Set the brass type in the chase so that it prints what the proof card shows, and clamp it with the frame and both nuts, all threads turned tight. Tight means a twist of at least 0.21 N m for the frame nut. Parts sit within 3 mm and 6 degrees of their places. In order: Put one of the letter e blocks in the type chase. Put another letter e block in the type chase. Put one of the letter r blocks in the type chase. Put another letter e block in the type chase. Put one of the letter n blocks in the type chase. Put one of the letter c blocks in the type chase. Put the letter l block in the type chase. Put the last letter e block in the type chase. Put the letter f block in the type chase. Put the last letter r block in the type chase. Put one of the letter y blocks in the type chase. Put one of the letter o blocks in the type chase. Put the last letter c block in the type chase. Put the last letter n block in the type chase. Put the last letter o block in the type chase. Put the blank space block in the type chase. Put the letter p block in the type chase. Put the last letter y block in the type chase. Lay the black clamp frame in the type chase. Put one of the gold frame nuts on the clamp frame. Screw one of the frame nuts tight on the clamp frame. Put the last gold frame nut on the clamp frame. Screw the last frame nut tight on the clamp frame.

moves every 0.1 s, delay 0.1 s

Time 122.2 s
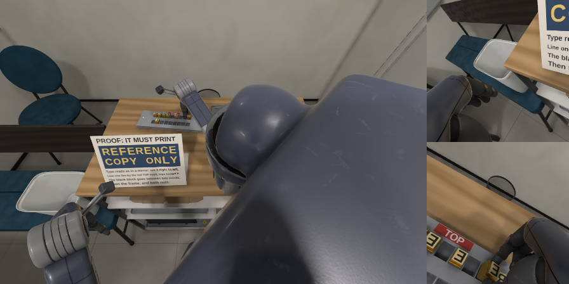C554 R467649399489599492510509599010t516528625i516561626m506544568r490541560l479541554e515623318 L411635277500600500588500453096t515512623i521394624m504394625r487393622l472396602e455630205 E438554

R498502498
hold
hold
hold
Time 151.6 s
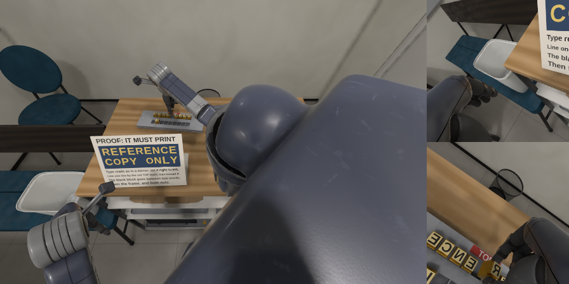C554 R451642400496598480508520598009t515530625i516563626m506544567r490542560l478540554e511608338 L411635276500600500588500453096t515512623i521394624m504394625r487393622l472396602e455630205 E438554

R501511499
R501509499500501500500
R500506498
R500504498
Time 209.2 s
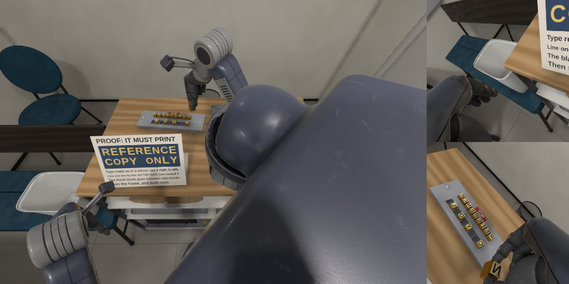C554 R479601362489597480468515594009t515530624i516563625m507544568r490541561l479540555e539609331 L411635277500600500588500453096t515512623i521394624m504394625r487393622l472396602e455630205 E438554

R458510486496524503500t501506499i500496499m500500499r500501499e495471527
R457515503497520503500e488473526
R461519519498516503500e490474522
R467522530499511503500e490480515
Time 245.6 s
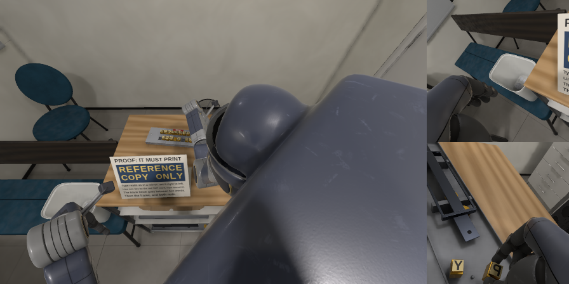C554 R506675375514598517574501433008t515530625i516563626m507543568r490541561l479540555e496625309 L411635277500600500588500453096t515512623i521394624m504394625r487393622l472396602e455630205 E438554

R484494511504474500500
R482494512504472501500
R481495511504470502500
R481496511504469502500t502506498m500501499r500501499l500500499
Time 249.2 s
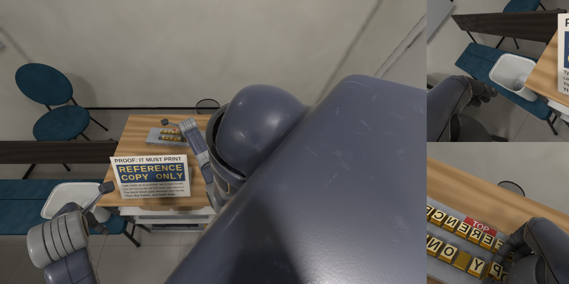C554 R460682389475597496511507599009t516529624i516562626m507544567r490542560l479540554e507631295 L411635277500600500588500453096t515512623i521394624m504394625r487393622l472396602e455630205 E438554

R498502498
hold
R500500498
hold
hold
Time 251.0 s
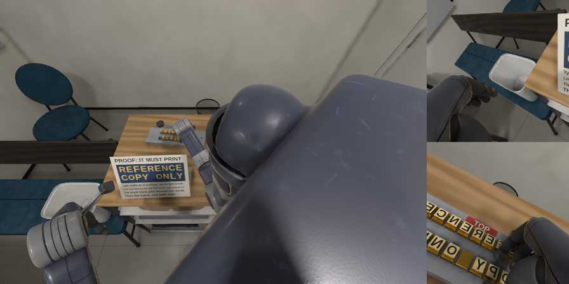C554 R459680388481598497511505599017t515525624i515571626m507544568r490541560l479540555e506631295 L411635277500600500588500453096t515512623i521394624m504394625r487393622l472396602e455630205 E438554

R507485498501507499500m500499504r500500502l500499503
R513490496501512498500i500499500m500500502
R520493495500516498500m500500502r500500502l501500502
R526495494499520498500m500501502r500500502
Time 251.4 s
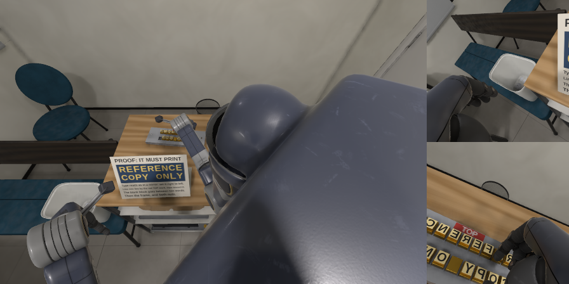C554 R462674388482598500521504598016t515525624i515569626m507543572r490541563l478539558e506631294 L411635277500600500588500453096t515512623i521394624m504394625r487393622l472396602e455630205 E438554

R529495493499524497500l500500501
R531496493499528497500r500499501
R531498493499529497500
R531499493499529497500r500499501
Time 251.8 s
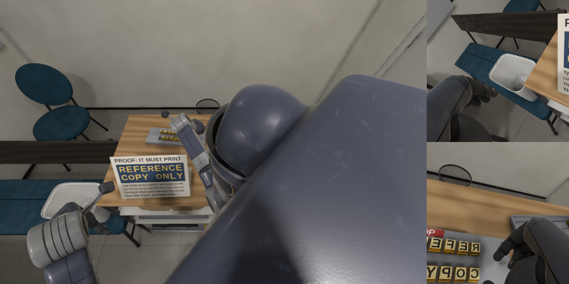C554 R475672386486599504555504584016t515525624i515569626m507544574r490541565l479539559e507631292 L411635277500600500588500453096t515512623i521394624m504394625r487393622l472396602e455630205 E438554

R531499493498530497500e497498510
R532499494498530497500
R532501494497530497500
R531502493497530497500
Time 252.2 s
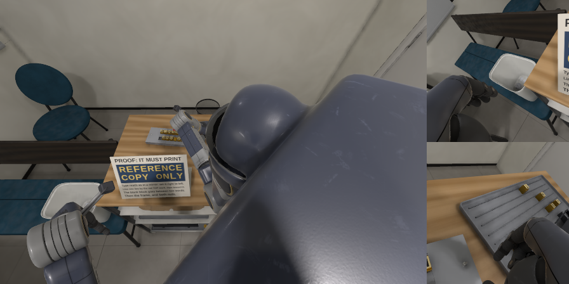C554 R489672383493599507586502551016t515525624i515569626m507544574r491540566l478539559e505631295 L411635277500600500588500453096t515512623i521394624m504394625r487393622l472396602e455630205 E438554

R532502493497530498500
R531502494497529499500
R530503494497528499500
R527505495497525499500
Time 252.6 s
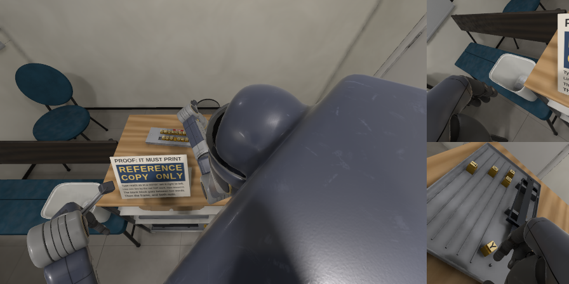C554 R503673380498600505600501507016t515525624i515569626m507544574r491540566l478539559e502629302 L411635277500600500588500453096t515512623i521394624m504394625r487393622l472396602e455630205 E438554

R522505496497522499500
R515505496498518500500
R509505497498513500500
R505503498499508500500
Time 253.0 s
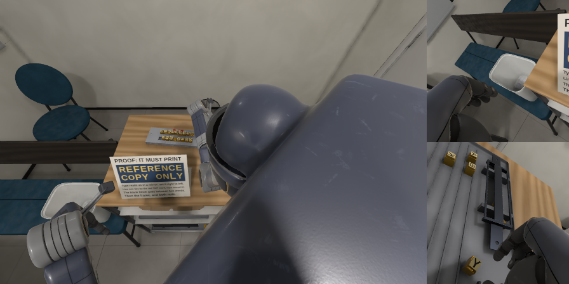C554 R513676378500600501596500470016t515525624i515569626m507544574r491540566l478539559e500626309 L411635277500600500588500453096t515512623i521394624m504394625r487393622l472396602e455630205 E438554

R502501499500504500500
hold
hold
R503504505
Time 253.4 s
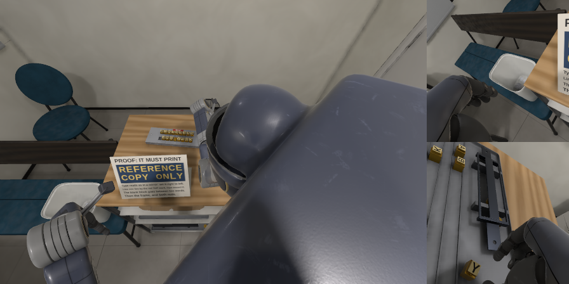C554 R514677378500600500594500465016t515525624i515569626m507544574r491540566l478539559e500626310 L411635277500600500588500453096t515512623i521394624m504394625r487393622l472396602e455630205 E438554

R505510511500499500500
R504513509
R502513505
R501511501
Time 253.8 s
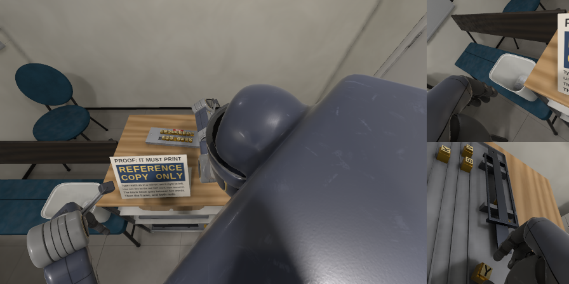C554 R515681382500600499594500466016t515525624i515569626m507544574r491540566l478539559e499624314 L411635277500600500588500453096t515512623i521394624m504394625r487393622l472396602e455630205 E438554

R501507499
R501503499
hold
R500499499
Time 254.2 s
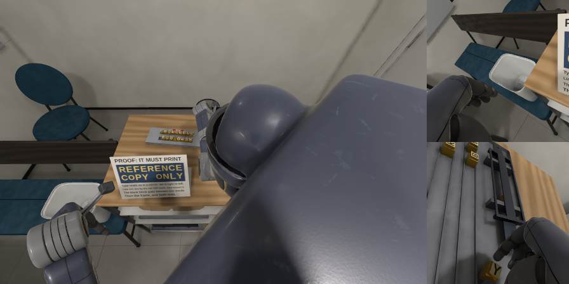C554 R516685383500600500594500466016t515525624i515569626m507544574r491540566l478539559e499624315 L411635277500600500588500453096t515512623i521394624m504394625r487393622l472396602e455630205 E438554

Rt500504500i500494500
Rt500505500i500493500
Ri501493499
Rt500504500i501495499
Rt500501499
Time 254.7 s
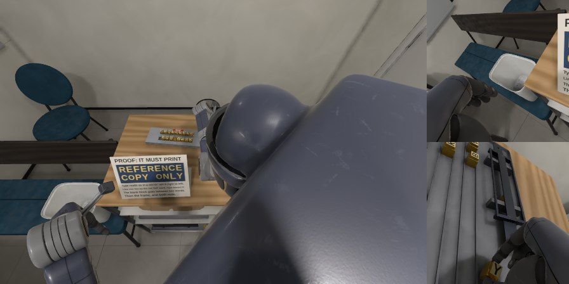C554 R515685383500600500594500466010t515529625i516563626m507544574r491540566l478539559e499624315 L411635277500600500588500453096t515512623i521394624m504394625r487393622l472396602e455630205 E438554

Rt500505499i500494499m500500498r499501498l501501498
Rm500500497r500500497
Rm500500497r500500497l501500497
Rm500500497r500500497l500500498
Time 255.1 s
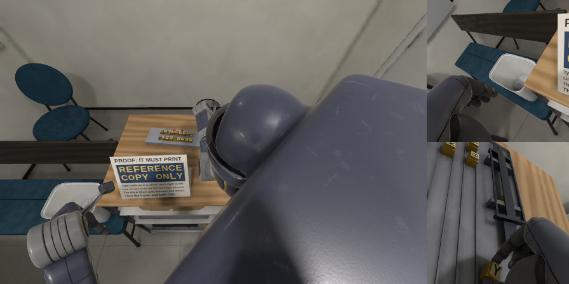C554 R515685383500600500594500466009t515529624i515562626m507544572r490540564l479540558e499624315 L411635277500600500588500453096t515512623i521394624m504394625r487393622l472396602e455630205 E438554

Ri501494498m500500497l500500498
Rm500500497r500501498l500501498
hold
R500495499
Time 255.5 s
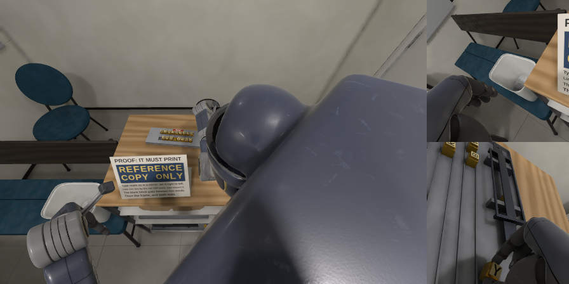C554 R515685383500600500594500466009t515529625i515562625m507544568r490541561l479540555e499624315 L411635277500600500588500453096t515512623i521394624m504394625r487393622l472396602e455630205 E438554

R500489499
R501482498
R499479498
R492482499501496500500
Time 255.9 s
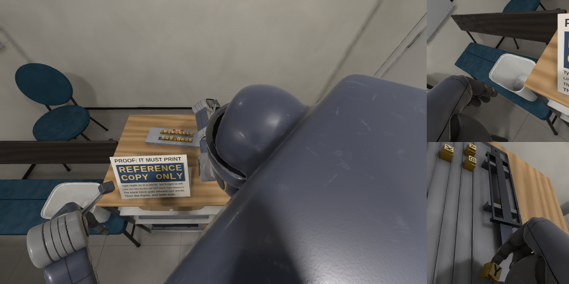C554 R515680382500600500594500466010t515528625i515562625m507544568r490541561l479540555e499624314 L411635276500600500588500453096t515512623i521394624m504394625r487393622l472396602e455630205 E438554

R483487501501490501500
R473491501502485501500
R464492502503482502500
R458493503503478503500
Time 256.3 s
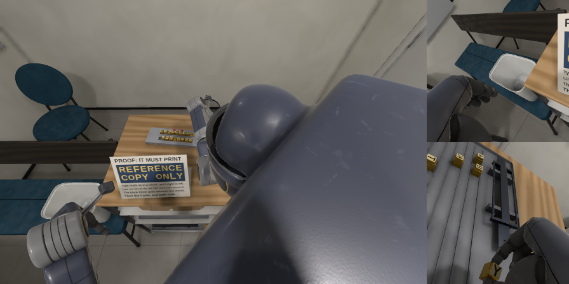C554 R508675383499600502598501479010t515528625i515561625m507544568r490541561l479540555e498625311 L411635276500600500588500453096t515512623i521394624m504394625r487393622l472396602e455630205 E438554

R454494503503474503500
R452495504504471504500
R452496504503470504500t501506498i500496499r499501499
R453496504503470505500
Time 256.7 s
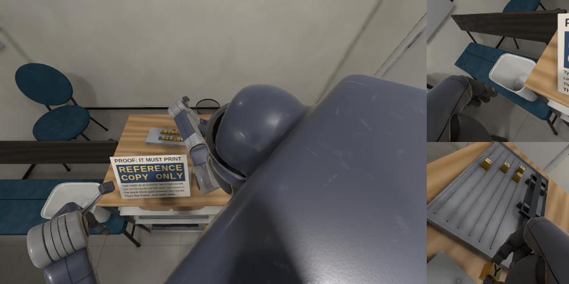C554 R488673386493600505598506518010t515528625i515561625m507544568r490541561l479540555e497627306 L411635277500600500588500453096t515512623i521394624m504394625r487393622l472396602e455630205 E438554

R452497504502470506500
R452497504502470505500
R452498505501471505500
R452499505500471506500
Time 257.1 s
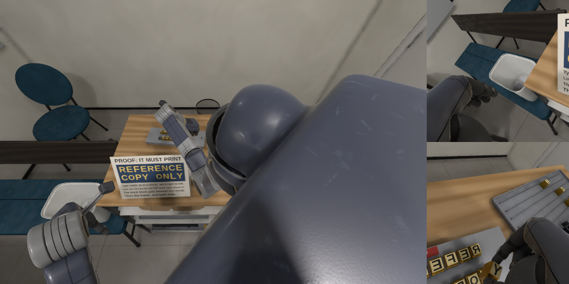C554 R463672388483599502576512564009t515529624i515562626m507544568r490542560l479541555e496627305 L411635277500600500588500453096t515512623i521394624m504394625r487393622l472396602e455630205 E438554

R453500505500470506500e497496509
R454501505500471506500
R457501505499473506500
R463502504499476505500
